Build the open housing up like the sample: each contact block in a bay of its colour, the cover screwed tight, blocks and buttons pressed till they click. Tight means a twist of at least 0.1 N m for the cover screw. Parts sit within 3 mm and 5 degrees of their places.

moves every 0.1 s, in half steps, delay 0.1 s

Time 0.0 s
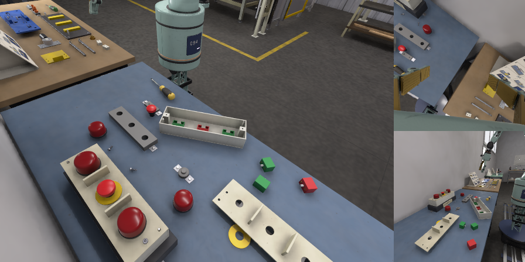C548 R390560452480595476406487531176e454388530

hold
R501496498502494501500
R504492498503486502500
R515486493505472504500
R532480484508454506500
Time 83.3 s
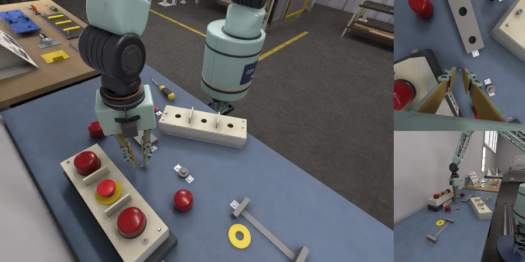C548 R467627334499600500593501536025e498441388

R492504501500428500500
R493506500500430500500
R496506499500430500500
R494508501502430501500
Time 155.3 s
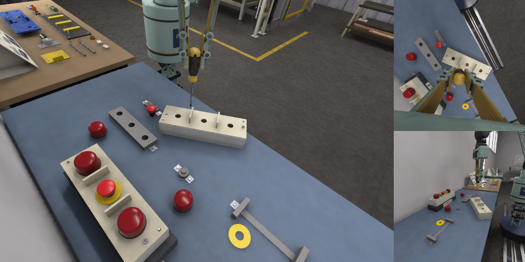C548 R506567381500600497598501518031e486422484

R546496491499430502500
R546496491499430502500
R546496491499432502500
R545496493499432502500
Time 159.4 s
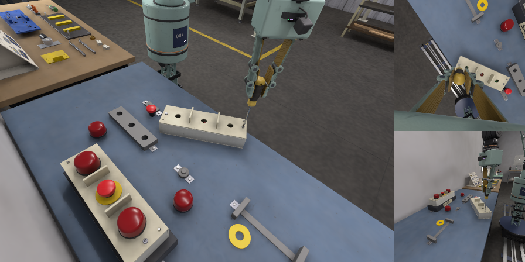C548 R554581372500600500400500497031e514445471

R496506502500578500500
R498506503500580500500
R499506502502582501500
R499506502502582501500
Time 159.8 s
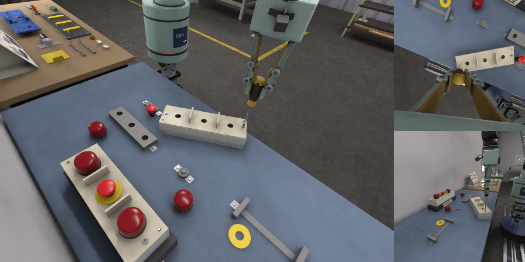C548 R553581372500600500416501554031e513445471

R498506503500580500500
R496506505500580500500
R498506503500580500500
R500506503502580501500
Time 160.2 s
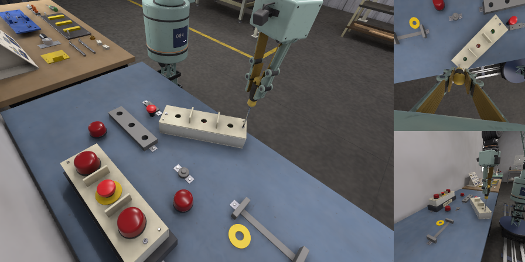C548 R553581373500600499462501593031e513444472

R500506503502582501500
R500506503502580501500
R499506504500580500500
R499506504500582500500
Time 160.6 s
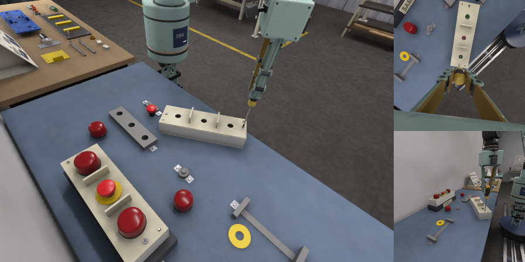C548 R553581373500600500522500598031e513444472

R500506503502582501500
R502506501502580501500
R503506502502580501500
R503506502500580500500
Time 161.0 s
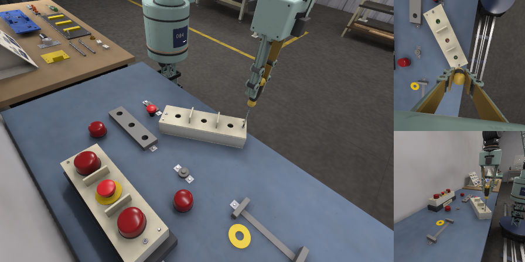C548 R553581374500600500574500567031e513444472

R502506501502580501500
R502506501502580501500
R502506501500582500500
R502508501500582500500
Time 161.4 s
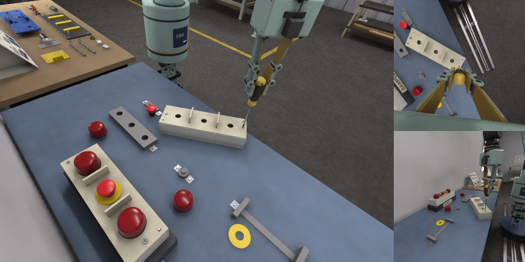C548 R554581374500600500599500513031e514444472

R503508500502580501500
R504508498502580501500
R503506500502580501500
R503506500500580500500
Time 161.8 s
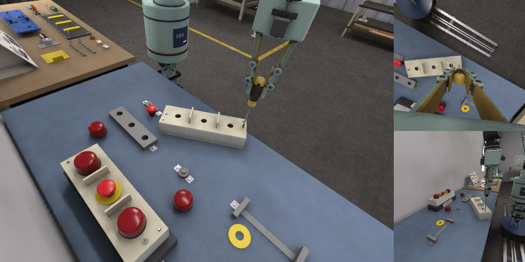C548 R555581374500600500589500454031e514444472

R501506498500582500500
R501506498500580500500
R501506498500580500500
R501506498500580500500
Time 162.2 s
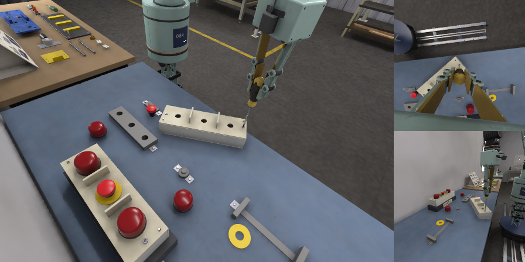C548 R555581373500600500539500408031e515445472

R500506497500580500500
R500506497500580500500
R498506499500580500500
R498506499500580500500
